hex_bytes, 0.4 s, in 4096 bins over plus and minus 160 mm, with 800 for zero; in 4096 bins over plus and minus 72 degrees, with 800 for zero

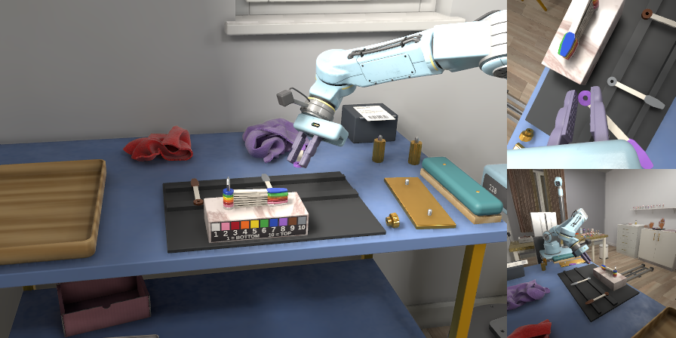R 87 434 1033, -44 77 -47, -73 0 68, 19. Camera 547, 0 41 91, 100 -1 0

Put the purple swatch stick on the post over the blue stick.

A138138166E07FF954D22
